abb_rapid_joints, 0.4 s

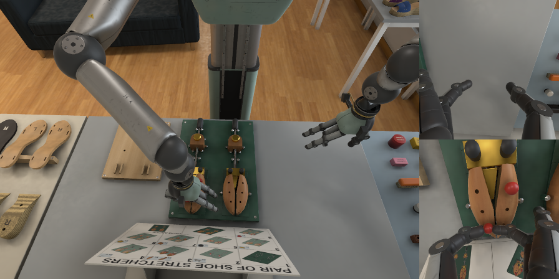R joints 75 24 -104 78 -67 -10 55, 542 -143 31, 0 -1 -100, 3 100 -1, 11, tips 0 -17 129, 23 84 143, 0 12 130, -23 90 139. L joints 101 66 -125 127 -67 -11 58, 373 325 137, 0 0 -100, -2 100 0, 62, tips 0 41 145, 23 -102 129, 0 -39 146, -23 -102 129. Torso joints 902. Base. Camera 814 -42 775, -57 -5 -82, -5 100 -2
T_ROB_R: MoveAbsJ [74.6,24.2,-104.3,77.9,-67.2,-9.7,55.3], vmax, fine, tool0;
T_ROB_R: g_MoveTo 11.3;
T_ROB_R: Set_thumb [0.0,-16.7,128.7];
T_ROB_R: Set_index [23.0,84.0,142.7];
T_ROB_R: Set_middle [0.0,12.3,130.3];
T_ROB_R: Set_ring [-23.0,90.3,139.2];
T_ROB_L: MoveAbsJ [100.6,66.4,-125.1,126.7,-66.6,-11.3,57.7], vmax, fine, tool0;
T_ROB_L: g_MoveTo 61.9;
T_ROB_L: Set_thumb [0.0,40.6,144.9];
T_ROB_L: Set_index [23.0,-102.3,129.5];
T_ROB_L: Set_middle [0.0,-39.0,146.5];
T_ROB_L: Set_ring [-23.0,-102.2,129.5];
Set_torso [901.9];
Set_base [0.0,0.0,0.0];

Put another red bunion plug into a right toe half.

T_ROB_R: g_MoveTo 13.3;
T_ROB_R: Set_thumb [0.0,-17.8,128.8];
T_ROB_R: Set_index [23.0,84.0,143.6];
T_ROB_R: Set_middle [0.0,13.3,130.3];
T_ROB_R: Set_ring [-23.0,90.1,139.6];
T_ROB_L: g_MoveTo 62.6;
T_ROB_L: Set_thumb [0.0,41.0,144.9];
T_ROB_L: Set_index [23.0,-102.5,129.4];
T_ROB_L: Set_middle [0.0,-39.2,146.5];
T_ROB_L: Set_ring [-23.0,-101.8,129.9];
